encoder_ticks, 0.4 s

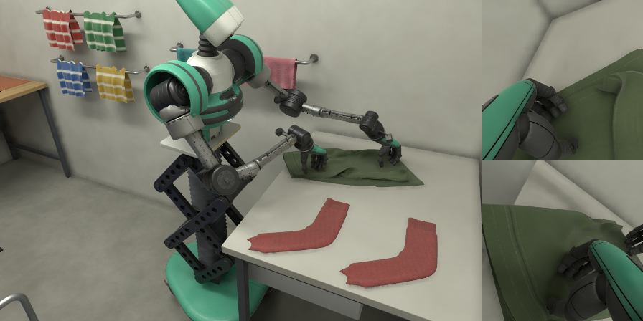R joints 32 5 -61 96 34 -67 -11, 349 175 220, 1 2 -100, 27 96 2, 40, tips 15 19 125, 21 74 126, 4 74 125, -12 75 122, -28 77 109. L joints 40 29 -30 71 6 -75 63, 617 349 215, 1 1 -100, -71 -70 -2, 40, tips 15 -19 124, 21 -74 125, 4 -74 125, -12 -75 122, -27 -77 109. Torso joints 291. Base. Camera 705 -1031 976, -42 76 -50, 89 46 -4
2416,2102,1357,3138,2433,1286,1927,40,15,19,125,21,74,126,4,74,125,-12,75,122,-28,77,109,2505,2379,1708,2856,2118,1200,2761,40,15,-19,124,21,-74,125,4,-74,125,-12,-75,122,-27,-77,109,291,0,0,2048

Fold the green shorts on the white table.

2415,2102,1356,3134,2433,1290,1925,40,15,19,125,21,74,126,4,74,125,-13,76,122,-27,77,109,2505,2377,1707,2851,2117,1204,2762,40,15,-19,125,21,-75,125,4,-75,125,-12,-76,122,-27,-77,109,291,0,0,2048
